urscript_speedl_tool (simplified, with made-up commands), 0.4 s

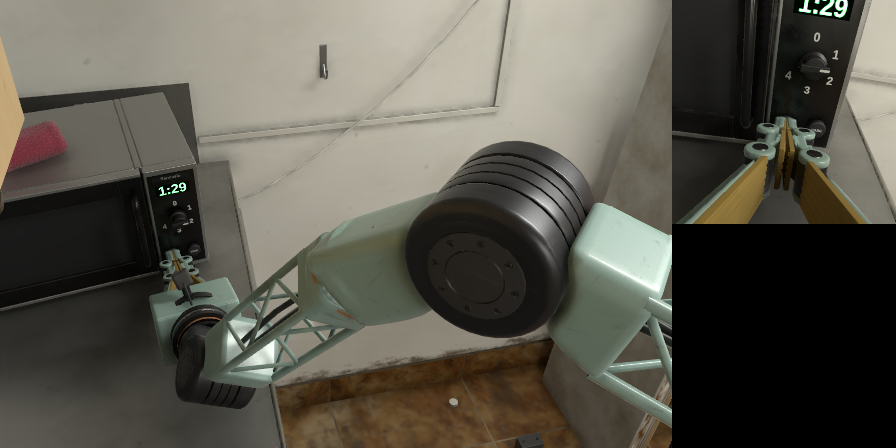R -277 710 894, -37 19 91, 93 0 38, 0. Camera 1657, 0 57 82, 100 0 0

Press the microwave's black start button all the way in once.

speedl(in_tool([-0.009, 0.005, -0.056, 0.00, 0.00, 0.00]), a=5)
rq_move(255)
